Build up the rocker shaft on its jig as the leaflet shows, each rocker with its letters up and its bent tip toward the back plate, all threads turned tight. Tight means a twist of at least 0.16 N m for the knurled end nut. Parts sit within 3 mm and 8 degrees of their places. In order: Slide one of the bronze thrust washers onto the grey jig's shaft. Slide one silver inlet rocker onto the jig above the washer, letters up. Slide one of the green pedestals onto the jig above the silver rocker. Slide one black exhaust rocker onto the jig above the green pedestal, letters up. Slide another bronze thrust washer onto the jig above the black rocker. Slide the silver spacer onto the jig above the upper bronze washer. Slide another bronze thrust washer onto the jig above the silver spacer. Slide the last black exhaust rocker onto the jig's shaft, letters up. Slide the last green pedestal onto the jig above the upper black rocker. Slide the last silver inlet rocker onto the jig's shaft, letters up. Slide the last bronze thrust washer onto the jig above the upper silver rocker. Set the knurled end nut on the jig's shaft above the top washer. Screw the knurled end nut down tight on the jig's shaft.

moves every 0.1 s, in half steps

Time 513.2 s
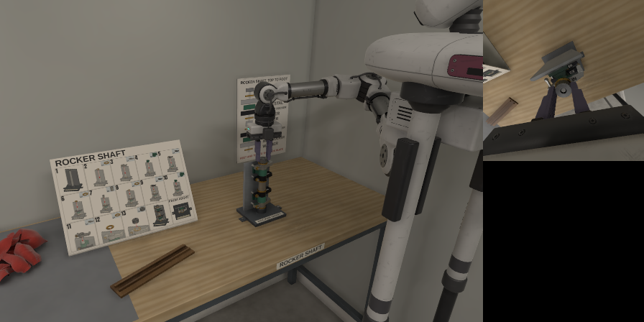C523 R520615522500600500598500522028e610553536

R498500501500620500500e501502502
R498500501500618500500
R498500501498618501500
R498500501498620501500e501468487
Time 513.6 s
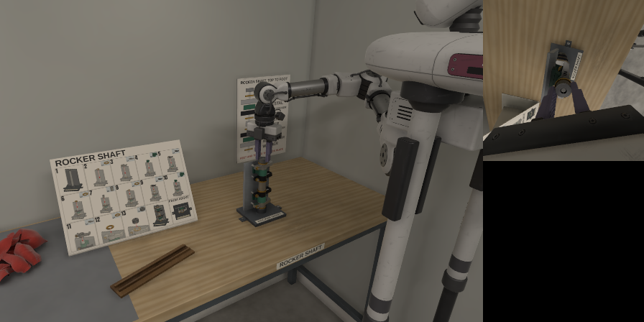C523 R520615522500600500579500439028e610550535

R498500501500594500500
R498500501500546500500
hold
hold
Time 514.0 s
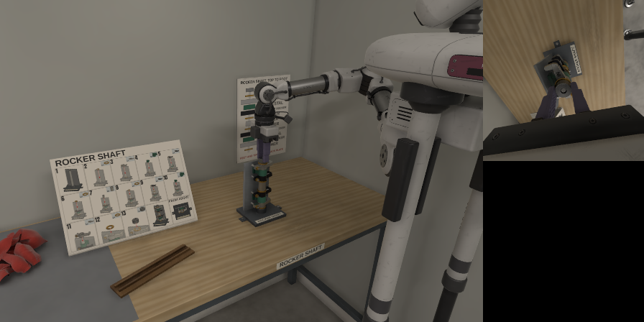C523 R520615522500600500546500411028e610547534

R498500501500500500511
hold
hold
hold
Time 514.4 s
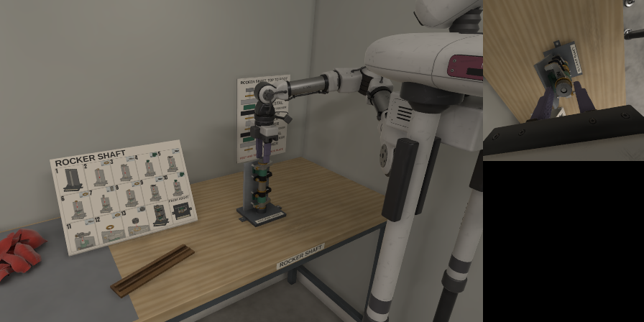C523 R520615522500600500546500411039e609547534

R500500500500490500500
R502500499500450500500
R500500500500408500500
R500500500500388500500
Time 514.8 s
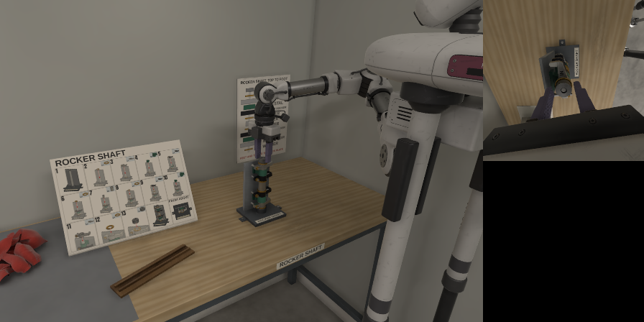C523 R520615522500600500574500433039e610550535

R500500500501384502500e501540515
R502500499503384501500
R500500500502384499500
R500500500502384499500
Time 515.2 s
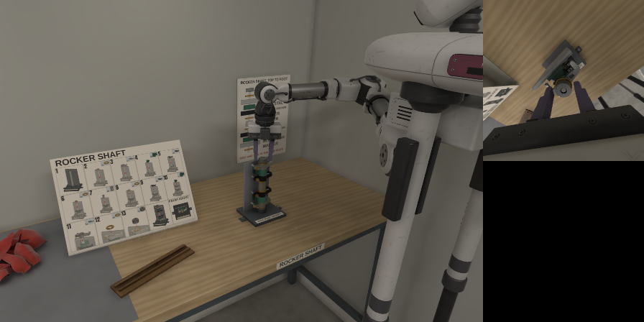C523 R520615522500600500599500512039e609557537

R500500500500384500500
R500500500500384500500
R500500500502384499500e495536508
R500500500503384501500
